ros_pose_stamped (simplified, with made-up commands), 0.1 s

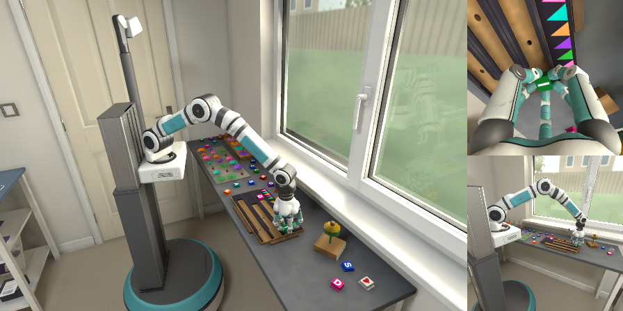R 597 -385 37, 7 1 -100, 53 -85 3, 28, tips 0 -22 147, 19 -6 146, 12 17 145, -13 19 147, -22 -7 147. Base. Camera 322 -1225 776, 7 90 -42, 99 -11 -6
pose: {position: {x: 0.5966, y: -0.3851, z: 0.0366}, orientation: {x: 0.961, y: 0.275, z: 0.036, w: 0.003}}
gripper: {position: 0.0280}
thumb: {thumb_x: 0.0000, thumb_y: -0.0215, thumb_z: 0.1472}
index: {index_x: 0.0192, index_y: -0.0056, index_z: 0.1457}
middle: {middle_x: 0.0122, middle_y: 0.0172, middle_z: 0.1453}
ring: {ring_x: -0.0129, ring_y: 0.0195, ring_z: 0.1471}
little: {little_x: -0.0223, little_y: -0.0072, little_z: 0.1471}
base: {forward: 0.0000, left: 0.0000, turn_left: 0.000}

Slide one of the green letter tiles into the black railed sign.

pose: {position: {x: 0.5959, y: -0.3845, z: 0.0355}, orientation: {x: 0.960, y: 0.279, z: 0.008, w: 0.003}}
gripper: {position: 0.0127}
thumb: {thumb_x: -0.0010, thumb_y: -0.0125, thumb_z: 0.1431}
index: {index_x: 0.0150, index_y: -0.0095, index_z: 0.1446}
middle: {middle_x: 0.0088, middle_y: 0.0169, middle_z: 0.1442}
ring: {ring_x: -0.0090, ring_y: 0.0066, ring_z: 0.1412}
little: {little_x: -0.0083, little_y: -0.0022, little_z: 0.1394}
